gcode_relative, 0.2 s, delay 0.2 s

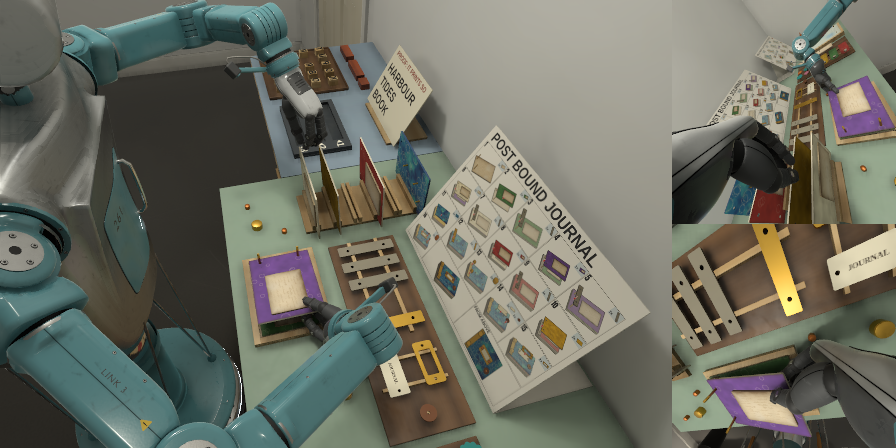R 435 -176 54, -43 88 -21, 7 -21 -98, 0, tips 16 40 124, 21 54 125, 3 54 125. L 493 111 208, 0 0 -100, -57 82 0, 6, tips 15 -36 125, 21 -57 125, 4 -57 125. Base. Camera 368 -622 781, 17 65 -74, 97 -25 1

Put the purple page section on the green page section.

T1 G91 G1 X-0.2 Y-1.0 Z-1.4 A-3.9 B-1.6 C0.1 S3.5
T1 M100 (thumb) 0.0 -1.2 0.1
T1 M100 (index) -0.3 2.0 0.2
T1 M100 (middle) 0.2 2.1 0.4
T2 G91 G1 X0.0 Y0.0 Z0.0 A0.0 B0.0 C0.0 S6.0
